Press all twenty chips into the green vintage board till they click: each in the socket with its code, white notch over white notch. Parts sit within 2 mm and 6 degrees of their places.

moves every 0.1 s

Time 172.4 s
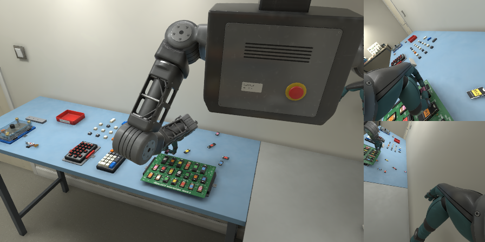C531 R672622484500600500440500580096t515488623i521606624m504606625r487607622e691504412 L484687486501600500589499454004t518467606i519440608m506456566r490459559e468608399

L468505454499488501500e496471470
L474506461499490501500e499476477
L482505473500493500500
L489504483500496500500
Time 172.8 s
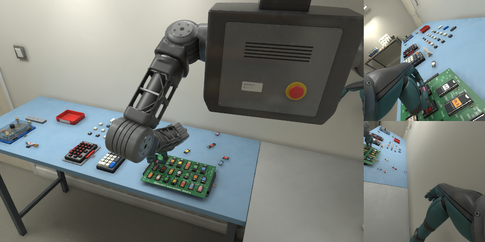C531 R672622484500600500440500580096t515488623i521606624m504606625r487607622e691504412 L474689471501600500594499466004t518467606i519440608m506456566r490459559e468597388

L494502492
hold
hold
hold
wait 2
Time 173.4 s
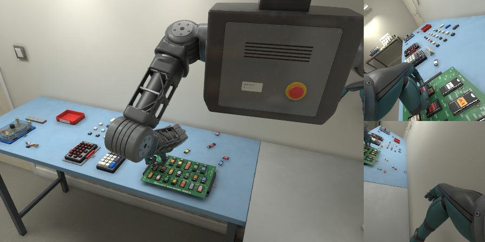C531 R672622484500600500440500580096t515488623i521606624m504606625r487607622e691504412 L473690470500600500594500466004t518467606i519440608m506456566r490459559e468596387

L500504500500501500500
L501508500500502500500
L501509501
L500507501
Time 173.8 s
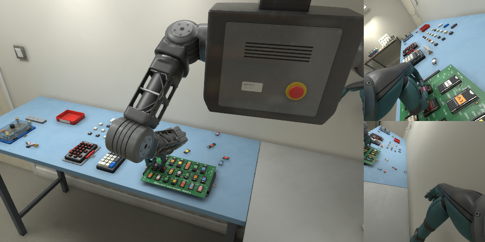C531 R672622484500600500440500580096t515488623i521606624m504606625r487607622e691504412 L473693470500600500594500465004t518467606i519440608m506456566r490459559e468597388

L500504500
L500502499
hold
L500501500
hold
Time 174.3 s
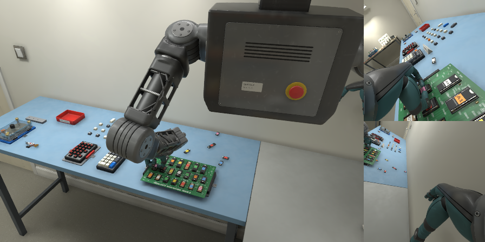C531 R672622484500600500440500580096t515488623i521606624m504606625r487607622e691504412 L473693470500600500594500465004t518467606i519440608m506456566r490459559e468597388

hold
Lt500498499
Lt500499500i500501500
L500500500t500501500i500499500
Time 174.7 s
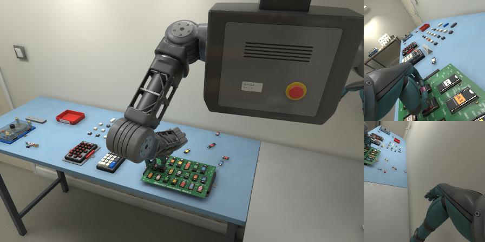C531 R672622484500600500440500580096t515488623i521606624m504606625r487607622e691504412 L473693470500600500594499465004t518467607i519440608m506456566r490459559e468597388

Lt500504500i500497500
Lt500504501i500496500
Lt500503501
Lt500502500
Lt500503500
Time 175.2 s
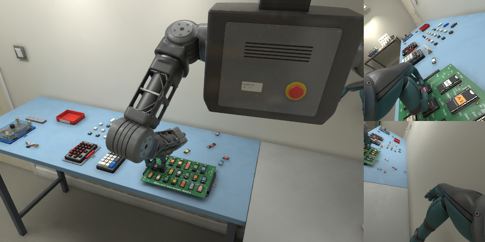C531 R672622484500600500440500580096t515488623i521606624m504606625r487607622e691504412 L473693470501600500594499465009t518470606i519436608m506456566r490459559e468597388

L501500499
L501495500
L501491500
L500492500t500499500i499499500m500500502r500500502
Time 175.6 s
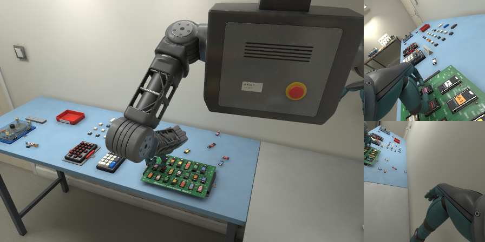C531 R672622484500600500440500580096t515488623i521606624m504606625r487607622e691504412 L473691470501600500594499465011t518473606i518436608m506456566r490459559e468596387

Lm500500505r500501504
Lm500500506r500501505
Lm500500505r500501504
Lt500495500i501505500m500500504r500500503
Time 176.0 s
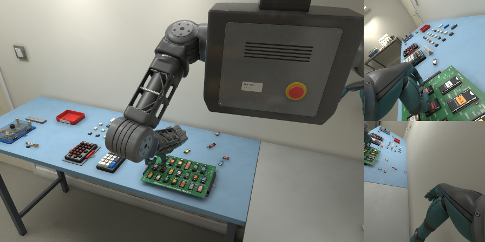C531 R672622484500600500440500580096t515488623i521606624m504606625r487607622e691504412 L473691470500600500594499465010t518471606i518435608m506457573r490460565e468596387

hold
L500501499i501505500
Li500505500
L501501499t500499500i500504500
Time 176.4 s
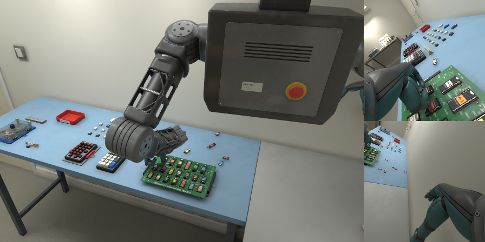C531 R672622484500600500440500580096t515488623i521606624m504606625r487607622e691504412 L473691469500600500594500465001t518466606i518443608m506457574r490460566e468596387

L501502500t500498500i500503500
L500503500t500497500
L500507500t500497500e498503503
L500510500t500500499i500502499
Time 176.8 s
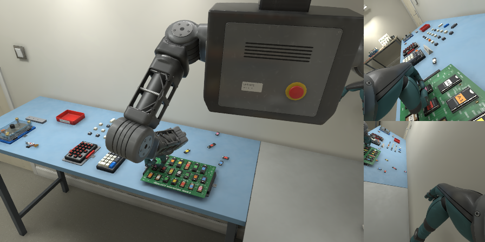C531 R672622484500600500440500580096t515488623i521606624m504606625r487607622e691504412 L473692469500600500594500465000t518463606i519445607m506457574r490460566e468597388

L501511500t500498498i501505498m500500498r500500499
L501512499t501494497i502507497m500500497r500500497
L502511499t501491497i501508497m500500497
L503510499t501493498m500500497r500500497
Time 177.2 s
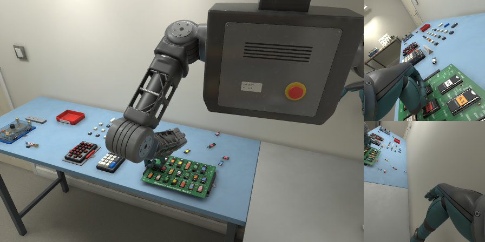C531 R672622484500600500440500580096t515488623i521606624m504606625r487607622e691504412 L472694470500600501594500465000t517460602i520449603m507457571r490460563e468597388

Li500505500m500500497r500500497
Lm500500497
L504507498r500500498
L504497498t501499502i500500502m499500500r500500501
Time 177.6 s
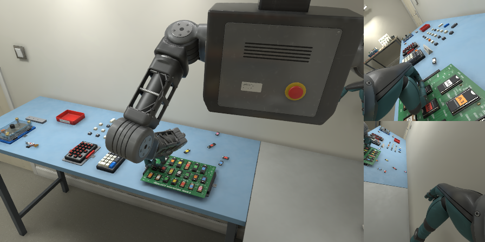C531 R672622484500600500440500580096t515488623i521606624m504606625r487607622e691504412 L473693470500600501594500465000t517460602i520449604m507456568r490460560e468597388

L505487499499501500500t501506505i499492504m500500502r500500503
L508482506500502500500t500510503i498486503m500499504r500500505
L513483515500504500500t500511503i498487502r500500504e497504506
L526491527500507500500t500508502m500500502r500500503e499517516
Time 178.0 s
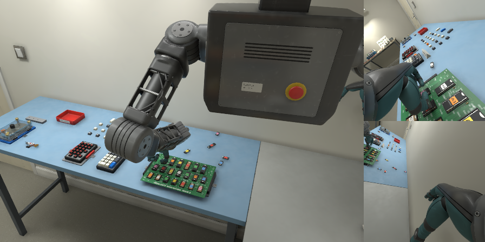C531 R672622484500600500440500580096t515488623i521606624m504606625r487607622e691504412 L477687474500600500592500461010t518470607i518435607m506456572r490460565e467597388

L536497536500510500500t499504500m500501503e505527524
L540500540500511500500t500501499e509532529
L540500540500511500500e511531531
L539503540500511500500
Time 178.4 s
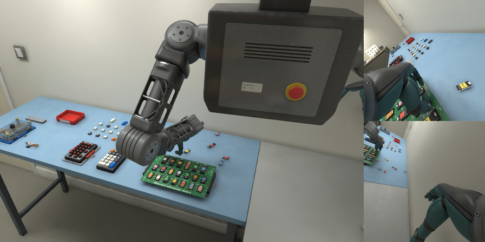C531 R672622484500600500440500580096t515488623i521606624m504606625r487607622e691504412 L494687490500600500585500447012t517472606i518434608m506457575r490460566e470609399

L539505539500511500500
L533507533500510500500
L526507526500508499500
L516506516500505499500
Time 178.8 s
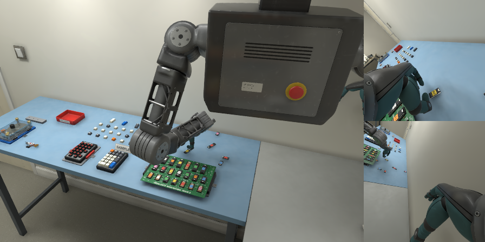C531 R672622484500600500440500580096t515488623i521606624m504606625r487607622e691504412 L507690504501600500577499436012t518472606i518434608m506457575r490460566e477619412

L509503509
L504502503500501500500
L501501501
hold
hold
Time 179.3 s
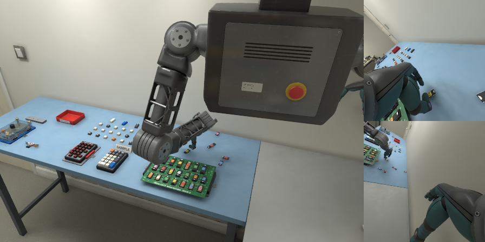C531 R672622484500600500440500580096t515488623i521606624m504606625r487607622e691504412 L508690505501600500576499435012t518472606i518434608m506457575r490460566e478620414

hold
L499510500e498501504
L499519501
L499521501
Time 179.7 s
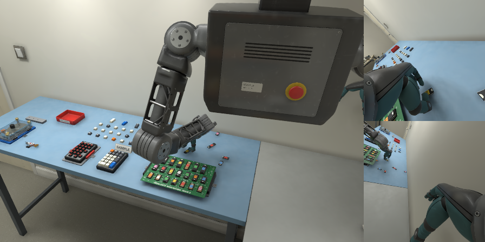C531 R672622484500600500440500580096t515488623i521606624m504606625r487607622e691504412 L508695505501600500576500435012t518472606i518434608m506457575r490460566e478621415

L500517500
L500511500
L500506500
hold
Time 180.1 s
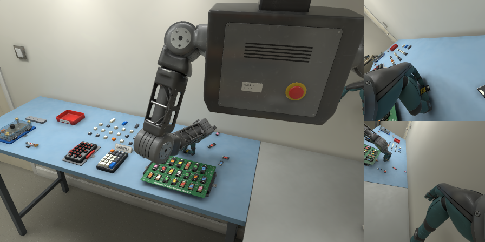C531 R672622484500600500440500580096t515488623i521606624m504606625r487607622e691504412 L508700505500600500576500435012t518472606i518434607m506457575r490460566e479622416

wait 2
Lt500495500i500504500
hold
Li501505500
Li501504500
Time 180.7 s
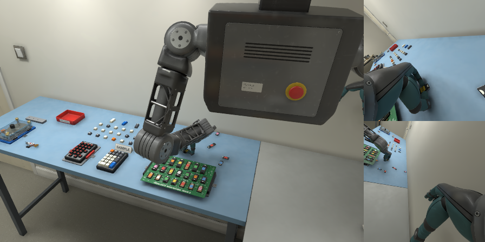C531 R672622484500600500440500580096t515488623i521606624m504606625r487607622e691504412 L508700505501600500576499435006t518468606i518438607m506457575r490460566e479622416

Lt500499500i501504500
Lt500503500i499500500
Lt500500499i500502499m500500498r500500498
Lm500500497r500500497
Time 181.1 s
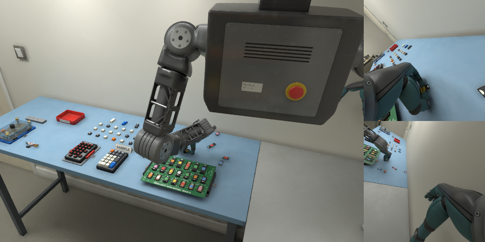C531 R672622484500600500440500580096t515488623i521606624m504606625r487607622e691504412 L508700505501600500576499435006t517469606i518439607m507457574r490460566e479622416

L500497500t500497499i500503499m500500497
L500490500m500500497r500500497
L498481499497504498500i500503499m500500497r500500497
L496473496493510493500m500500497e474489497
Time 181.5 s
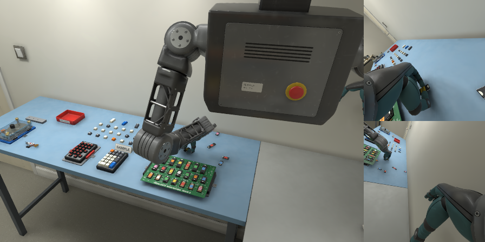C531 R673622484500600500440500580096t515488623i521606624m504606625r487607622e691504412 L508696505502600498575498433004t518468606i518440607m507457570r490460562e478621415

L493471491488520490500t500498499m500500497r500499498e456481500
L492475486482532488500r500499498e442473509
L492482483480539488500t500498499m500499498e438469521
L492489483480541491500
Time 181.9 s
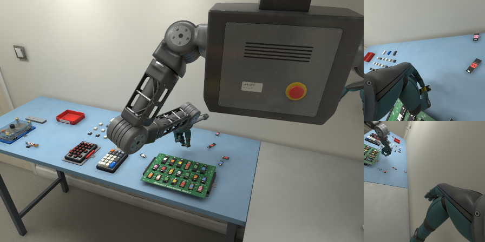C531 R672622484500600500440500580096t515488623i521606624m504606625r487607622e691504412 L506685499512596473540471413004t518467606i518440608m507456567r490459559e456611418

L493494481482541495500
L493497481485541498500
L493498480489541500500
L493499479492541501500
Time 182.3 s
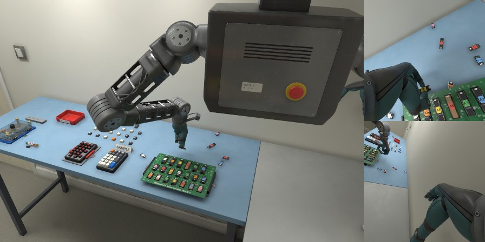C531 R672622484500600500440500580096t515488623i521606624m504606625r487607622e691504412 L502683489491587452485451414004t518467606i518440608m507456566r490459559e440599432

L493500478495541501500
L493500477499541500500
L493501477502541498500
L492502476504541495500
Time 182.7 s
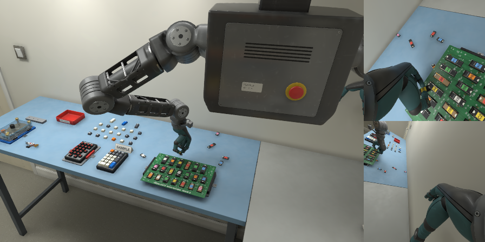C531 R672622484500600500440500580096t515488623i521606624m504606625r487607622e691504412 L498683480464586464439449439004t518467606i518440608m507456566r490459559e431589440

L491502476505541491500
L490503476505541487500
L491504478504537485500
L493505483502531486500
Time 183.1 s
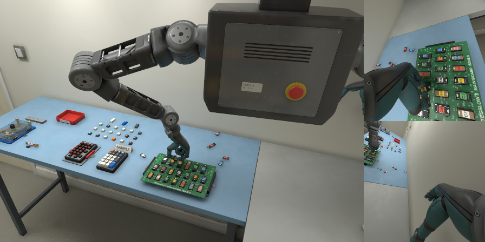C531 R672622484500600500440500580096t515488623i521606624m504606625r487607622e691504412 L494684471466594492408466482004t518467606i518440608m507456566r490459559e424571450

L494506485501526486500
L494506488500523487500
L493506490499518488500
L495506493498515490500
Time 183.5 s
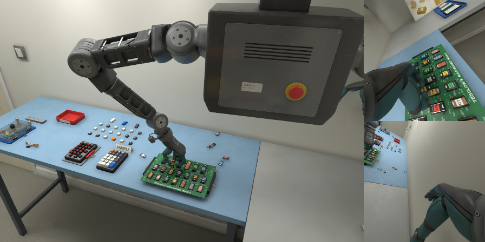C531 R672622484500600500440500580096t515488623i521606624m504606625r487607622e691504412 L493687466484599501402484514004t518467606i518440608m507456566r490459559e423565458

L496506493498513491500
L498505494498512491500
L498504495497510491500
L499503497497507493500
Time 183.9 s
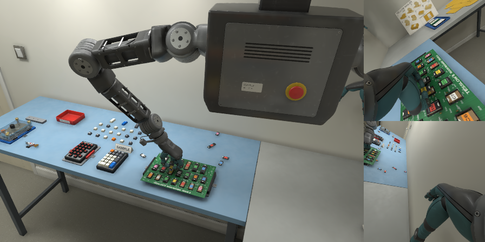C531 R672622484500600500440500580096t515488623i521606624m504606625r487607622e691504412 L491689464497600500405497531004t518467606i518440608m507456566r490459559e424566458

L500502498499503496500
hold
hold
hold
hold
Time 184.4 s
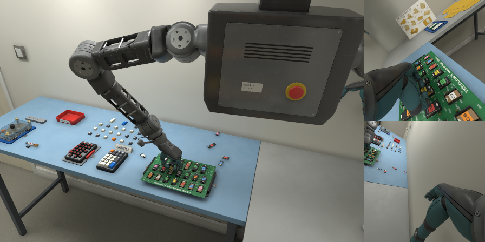C531 R672622484500600500440500580096t515488623i521606624m504606625r487607622e691504412 L492690463500600499406501533004t518467606i518440608m507456566r490459559e424567458

L499504501500498500500
L499507502500496500500
L499507502500496500500
L500505501
